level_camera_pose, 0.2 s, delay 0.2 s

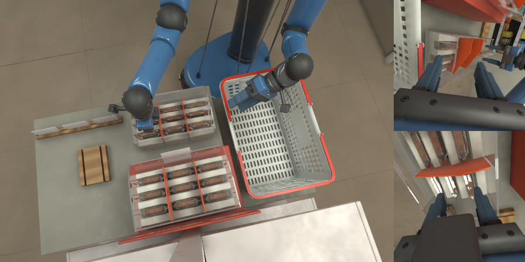R -170 904 282, -4 100 4, 11 5 -99, 50. L 132 842 321, -73 61 -30, -62 -78 -10, 56. Base. Camera 1210, 0 96 27, 100 0 0
R458726320496600504511505401050 L533711330427561470438422490056 B500500500

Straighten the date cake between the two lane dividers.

R459726320501600500512500401025
